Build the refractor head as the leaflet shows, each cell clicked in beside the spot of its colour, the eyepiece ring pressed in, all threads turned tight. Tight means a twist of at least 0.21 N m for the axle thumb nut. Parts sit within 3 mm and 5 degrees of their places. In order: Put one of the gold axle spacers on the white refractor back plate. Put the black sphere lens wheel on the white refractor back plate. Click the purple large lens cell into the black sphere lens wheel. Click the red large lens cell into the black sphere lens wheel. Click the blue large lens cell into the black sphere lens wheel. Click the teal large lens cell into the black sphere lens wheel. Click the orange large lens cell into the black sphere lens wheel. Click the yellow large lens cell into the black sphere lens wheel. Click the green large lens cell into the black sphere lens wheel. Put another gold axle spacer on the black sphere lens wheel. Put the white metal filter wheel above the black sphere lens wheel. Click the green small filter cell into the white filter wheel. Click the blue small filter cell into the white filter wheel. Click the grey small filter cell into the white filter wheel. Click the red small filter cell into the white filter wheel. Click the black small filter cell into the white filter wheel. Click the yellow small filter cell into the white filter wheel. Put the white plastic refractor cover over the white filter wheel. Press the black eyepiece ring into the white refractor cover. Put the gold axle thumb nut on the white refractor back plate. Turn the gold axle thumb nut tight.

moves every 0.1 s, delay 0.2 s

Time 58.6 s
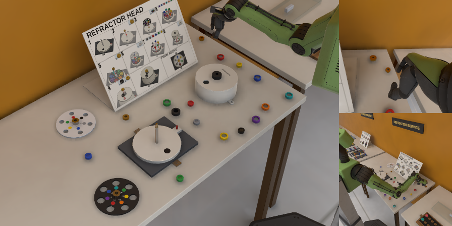C545 R544805671476597493493506600020t517522606i517572607m506544574r490540566e617762604

R499500500498500497500
R499499501498500497500
R499500500497500497500
R499500500497500497500
R500500500497500497500
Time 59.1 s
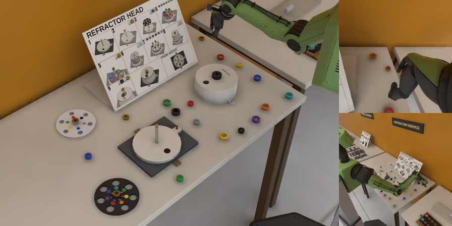C545 R544805671482598488494511599020t517522606i517572607m506544574r490540566e613760605

R500500500498500498500
hold
R500499500499500499500
R500499500498500498500
R499500500497500497500
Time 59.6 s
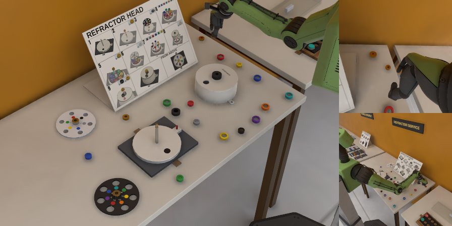C545 R544805671485598484495515599020t517522606i517572607m506544574r490540566e610757606

R499500501497501497500
R499500501497501497500
R500500500497500497500
R500499500497500497500
R500500500497500498500
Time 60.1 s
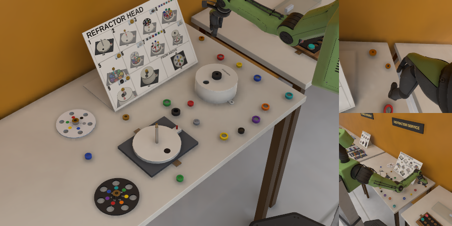C545 R544805671490597479496521598020t517522606i517572607m506544574r490540566e606754608

R500499501498500498500
R501500500
hold
hold
hold
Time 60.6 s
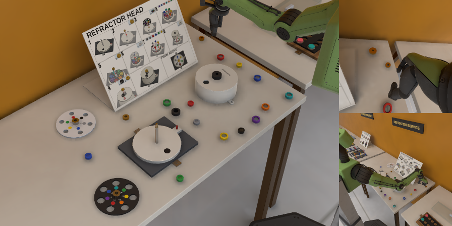C545 R544805671494597475497524597020t517522606i517572607m506544574r490540566e604751609

hold
R499500501498500499500
R500500501497500498500
R500499500497500497500
R500500500497500497500
R500500501497500498500
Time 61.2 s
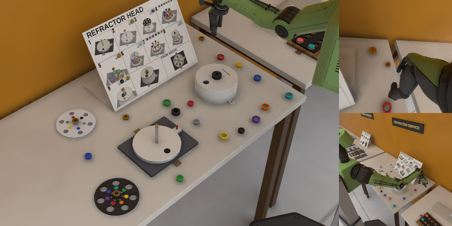C545 R544805671496596473498527596020t517522606i517572607m506544574r490540566e602750610

R500500500497500498500
R500499500497500498500
R501500500496500498500
R501500500496500498500
R501501500497500498500
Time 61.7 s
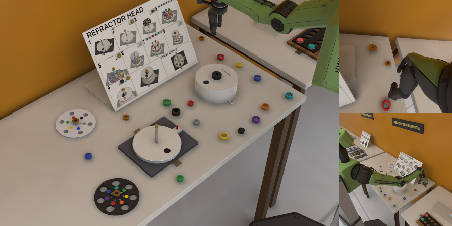C545 R544805671499595468499532595020t517522606i517572607m506544574r490540566e598745612

R501503499
R501504499499499499500
R502505498
R501505498500499500500
R502506498500499500500
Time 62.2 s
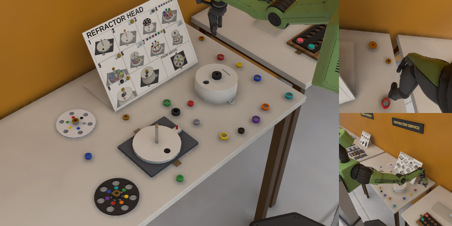C545 R545806671503593463499537593020t517522606i517572607m506544574r490540566e595740613

R502505499
R502504499
R501502499500500500500
hold
R499500500
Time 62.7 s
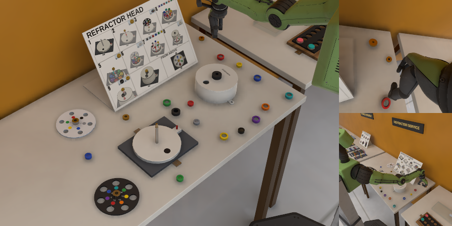C545 R546809670504593463498537593020t517522606i517572607m506544574r490540566e596741613

hold
hold
R500498500501503501500
R501496500502506502500
R502494499504509504500
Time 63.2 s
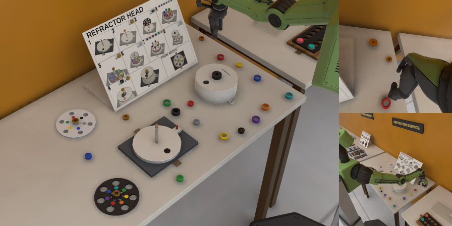C545 R545809670503593463499537593020t517522606i517572607m506544574r490540566e596741613

R502491499506511506500
R502488500508511508500
R501485503510508510500
R500486506512504511500
R499488509512501512500
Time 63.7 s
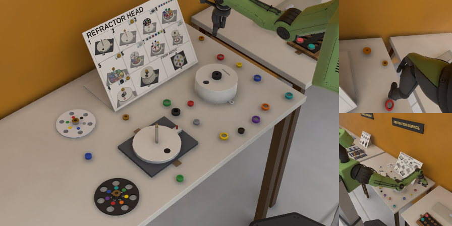C545 R546804671487596474512527595020t517522606i517572607m506544574r490540566e604751610

R498492513512500511500
R498495515511499510500
R497498516508499507500
R497499515504500504500
R498499510
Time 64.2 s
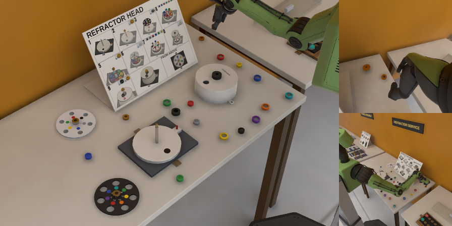C545 R544799678467594495510508599020t517522606i517572607m506544574r490540566e615758608

hold
hold
hold
hold
B501500500
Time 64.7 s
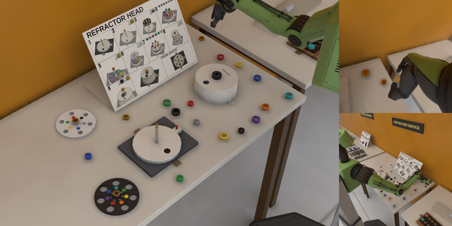C545 R544799681465594497510506599020t517522606i517572607m506544574r490540566e614757609

B508500500
B518500500
B521500500
B514500500
hold
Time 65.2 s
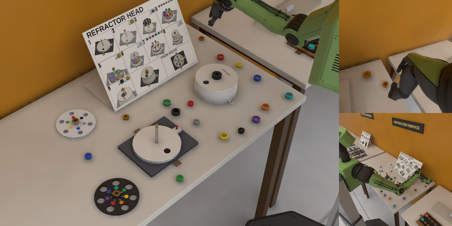C545 R540799684465594498510506599020t517522606i517572607m506544574r490540566e611757611

hold
hold
hold
hold
hold
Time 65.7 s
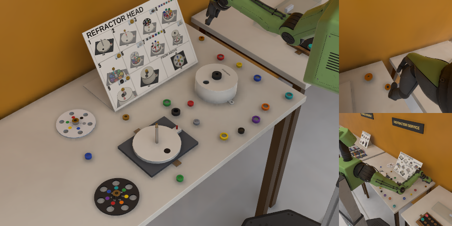C545 R538799685465594498510506599020t517522606i517572607m506544574r490540566e608757612

hold
hold
hold
R499511500500499500500
R498522501500498500500
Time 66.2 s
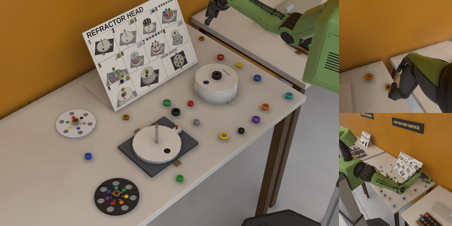C545 R538799685465594497510506599020t517522606i517572607m506544574r490540566e608757612

R499526500500497500500
R500524500500497500500
R500518500
R500510500
R500505500
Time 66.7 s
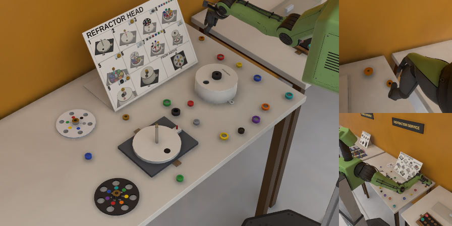C545 R537810685466594496506507600020t517522606i517572607m506544574r490540566e607757611

hold
hold
hold
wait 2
R499502500500499500500
R498504500
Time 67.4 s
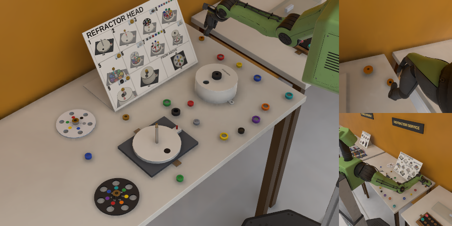C545 R537812685465594496506507600020t517522606i517572607m506544574r490540566e606757611

R498505500500499500500
R498505500500499500500
R498505500500499500500
R498504500500499500500
R499505500500499500500
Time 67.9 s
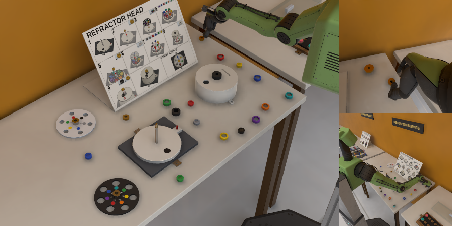C545 R536815685466594495504507600020t517522606i517572607m506544574r490540566e605757611

R498505500501499500500
R498505500500499500500
R498504500500499500500
R499505500
R499505500500499500500
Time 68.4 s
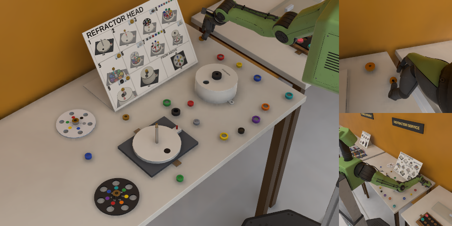C545 R535817685466594494502507600020t517522606i517572607m506544574r490540566e603756612

R499505500
R500505500500499500500
R500505500
R500505500500499500500
R500505500
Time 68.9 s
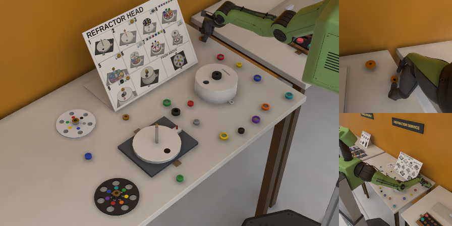C545 R535820685466594494500507600020t517522606i517572607m506544574r490540566e601755612

R500505500
R500505500500499500500
R500505500
R500505500
R500505500
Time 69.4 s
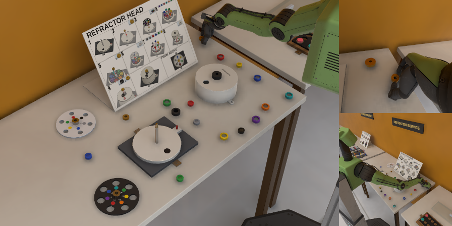C545 R535823685466594494499506600020t517522606i517572607m506544574r490540566e600753612

R500500500i500500501
hold
Ri500500501
hold
hold
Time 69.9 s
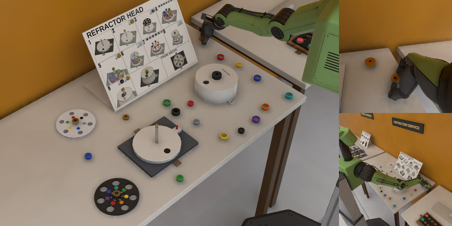C545 R535824686466594494499506600020t517522606i517571607m506544574r490540566e599753612

R499501499i499501501
Rt500502500i500498500
Rt500505500i500495500
hold
Ri501495500
Rt500502500i500496500
Ri501496500
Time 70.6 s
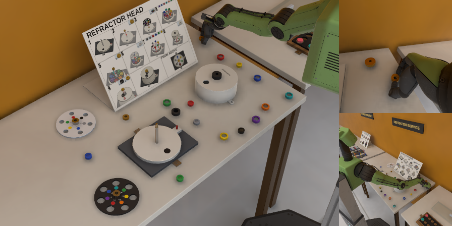C545 R535823686466594494499506600016t517525606i517568607m506544574r490540566e599753612

Rt501502500i501496500
Rt501501500i500500501
Ri500499499
Rt500504498i500497498m500500497r500500497
R500500500t500505498i501495498
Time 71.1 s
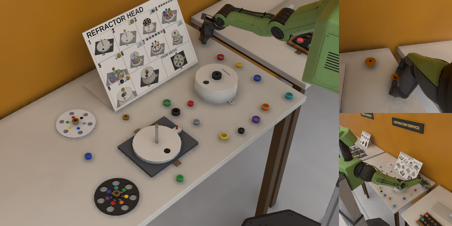C545 R535824686466594494499506600010t517528606i518563608m506543574r490540566e599753612

R500492500t499502499i500497499m500500497r500500497
R500482500500502500500i500497500m500500497r500500497
R500470500500503500500m500500497
R499461499500504500500m500500497r500501497
R498455498500504500500t501502499i501496498m500500497
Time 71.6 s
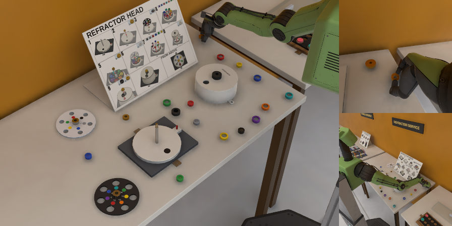C545 R535821685466594494499506600009t517529606i518564607m506544571r490540562e601754612

R497452497500504500500i501495498m500501498r500501498
R492457490500501500500t500503499m500501498r500501498
R487465482500497500500t500504498i501494497m500501498r500501498
R485479480500495500500i501493497m500500497r500501498
R487491484500495500500t500505498m500500498
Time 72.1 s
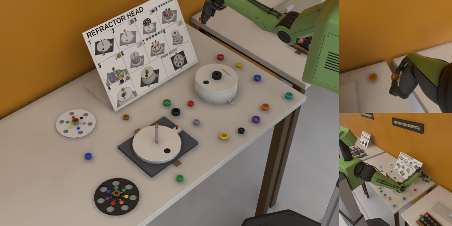C545 R533797684465594496506506600009t518530606i518563608m506544566r490542558e605756612

R492498491t500503498i501494497
R497500497499499500500t500501499i501496498
R499501499m500500501r500500501
Rm500500502r500499502
Rm500500503
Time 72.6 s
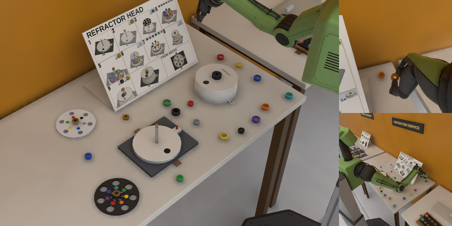C545 R529791677466594494499506600009t518530606i518563608m506545563r490543556e604757610

Rr500499502 B494500505
B483500514
B469499526
R502496497 B457499536
B447498542
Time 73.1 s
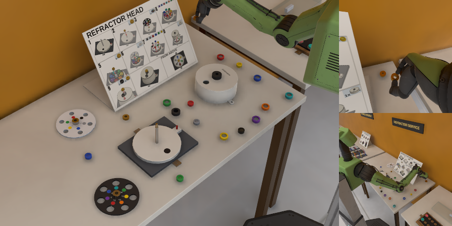C545 R528792674466594493498507600009t518529606i518563608m506545566r490542559e605757608

B442498547
B440497549
B442497547
B448498541
B458499533
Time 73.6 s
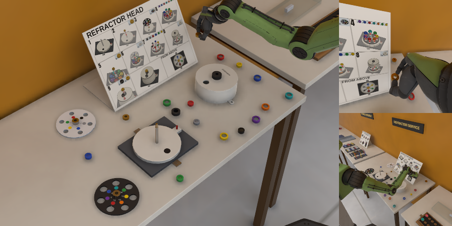C545 R529791643468594487481507598009t518529606i518563608m506545566r490542559e615757591

B470499524
B484499514
R497503502 B495500507
B500500513
R499501500 B501500528
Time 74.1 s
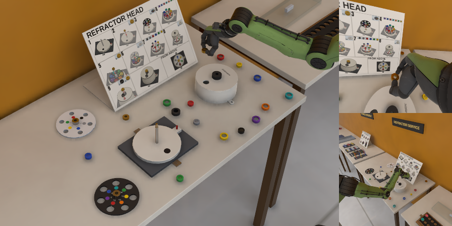C545 R534790622469594484471507595009t518529606i518563608m506545566r490542559e624757580

R500499497 B501500544
R500499497 B500500556
R499499498 B500500565
B500500570
B500500571
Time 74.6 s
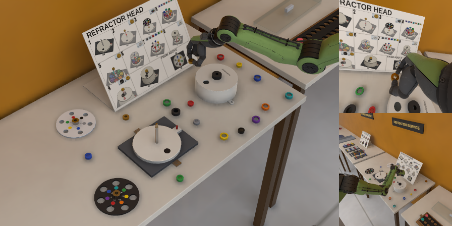C545 R519791603471594480459507591009t518529606i518563608m506545566r490542559e614757573

R500500500 B500500569
B500500564
B500500555
B500500543
R501500501 B500500529
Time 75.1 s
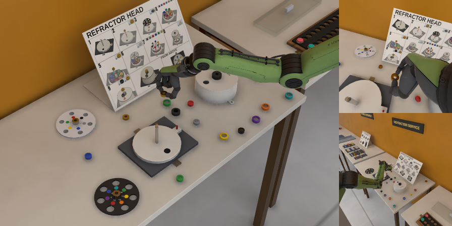C545 R495791559478594473437507577009t518529606i518563608m506545566r490542559e596757554

B500500514
R501500502
hold
hold
hold
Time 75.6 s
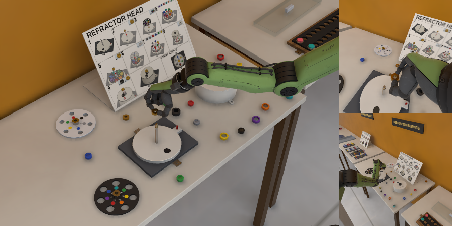C545 R490791542480594472430507571009t518529606i518563608m506545566r490542559e591757547

R500494498
R501489495500499500500
R501491486500496500500
R501497478500494500500
R500504481500494500500
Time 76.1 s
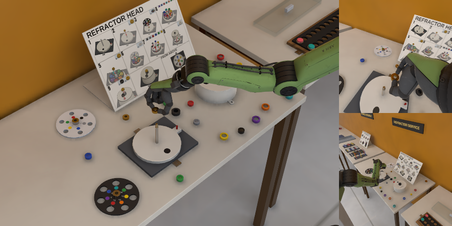C545 R490789542480594472430507571009t518529606i518563608m506545566r490542559e591757547

R500510488500496500500
R501510495
R500506499
R500503500
hold
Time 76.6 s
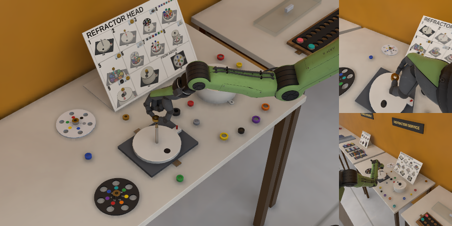C545 R491791534483594470424507565009t518529606i518563608m506545566r490542559e591758543

R500500499
R500500499
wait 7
R501502499500499500500
R502505499
R502506500
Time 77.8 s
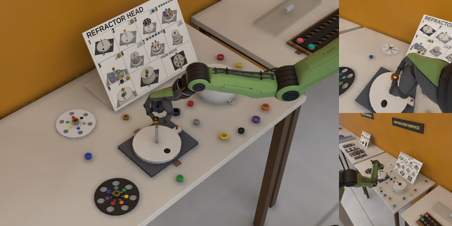C545 R491792534483594470424507565009t518529606i518563608m506545566r490542559e591758543

R501505500
R500504500
R500505499500499501500
R500505499
R501505500
